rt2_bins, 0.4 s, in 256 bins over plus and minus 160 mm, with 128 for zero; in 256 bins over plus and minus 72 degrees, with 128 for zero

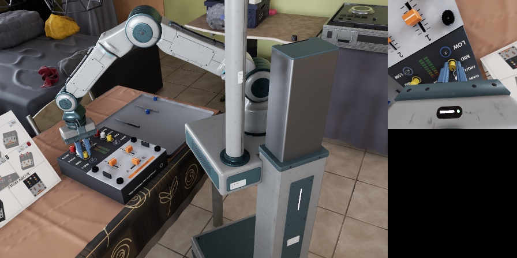R 278 565 97, 0 1 -100, -22 98 1, 16. Base. Camera -800 528 842, 78 -28 -56, -37 -93 -6

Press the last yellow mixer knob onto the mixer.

0 128 128 120 128 128 128 254 128 128 128
